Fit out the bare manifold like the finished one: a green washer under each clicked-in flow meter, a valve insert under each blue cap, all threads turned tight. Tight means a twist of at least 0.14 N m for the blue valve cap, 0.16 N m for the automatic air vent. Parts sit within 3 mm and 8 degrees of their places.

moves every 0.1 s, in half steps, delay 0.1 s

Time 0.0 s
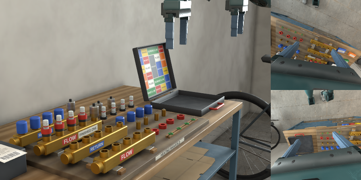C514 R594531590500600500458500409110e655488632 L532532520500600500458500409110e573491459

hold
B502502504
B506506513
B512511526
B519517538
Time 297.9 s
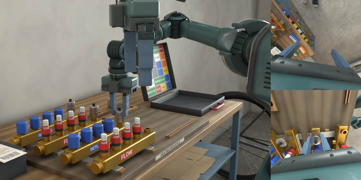C514 R489594548500600500589500455031e539522601 L503532408500600500521500402110e572491384

hold
R500500500500498500510
R500500500500492500508
R500500500500468500500
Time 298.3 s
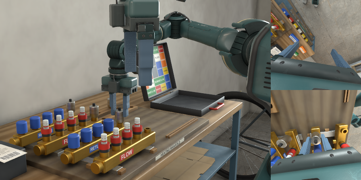C514 R489594548500600500590500457041e539522601 L503532408500600500521500402110e572491384

R500500500500440500500
R500500500500414500500e500498500
R500500500500398500500
R500500500500394500500
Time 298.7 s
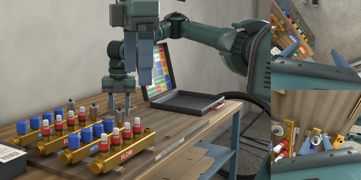C514 R489594548500600500597500525039e539523601 L503532408500600500521500402110e572491384

R500502500500392500500
R500500500500390500500e500500500
R500500500500392500500
R500500500500392500500
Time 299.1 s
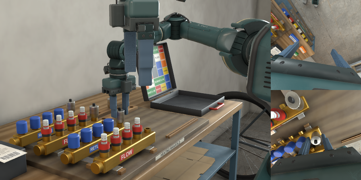C514 R489594548500600500547500588039e539523601 L503532408500600500521500402110e572491384

R500500500500392500500
R498500501500392500500e500502500
R500500500500392500500
R500500500500390500500
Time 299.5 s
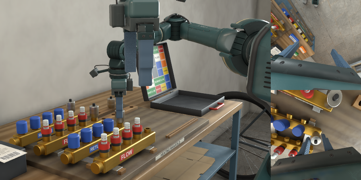C514 R488594548500600500478500598039e539524601 L503532408500600500521500402110e572491384

R501500502500390500500e500502500
R500500500500392500500
R499500498500392500500
R500500500500390500500e500500500
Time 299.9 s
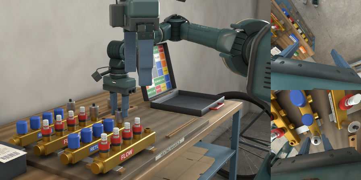C514 R489594548500600500413500549039e539525602 L503532408500600500521500402110e572491384

R501500502500392500500
R500500500500390500500
R500500500500390500500
R500500500500392500500e499498498
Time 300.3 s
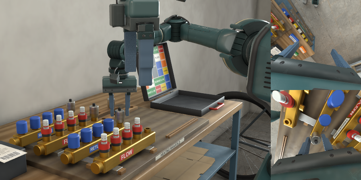C514 R489594548500600500405500470039e539526602 L503532408500600500521500402110e572491384

R500500500500392500500
R499500498500392500500
R500502500502392499500
R500500500502392499500e500498500
